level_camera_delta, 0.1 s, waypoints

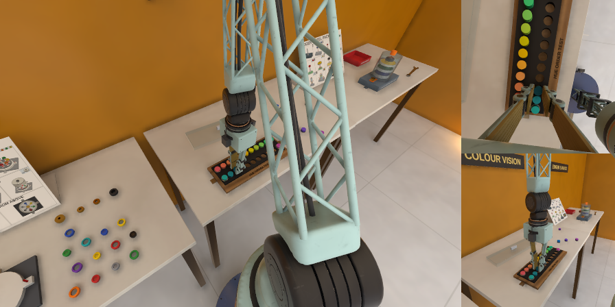R 25 726 555, 0 100 0, 58 0 -81, 23. Camera 1645, 0 76 65, 100 0 0

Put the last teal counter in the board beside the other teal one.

R500508500500500500477
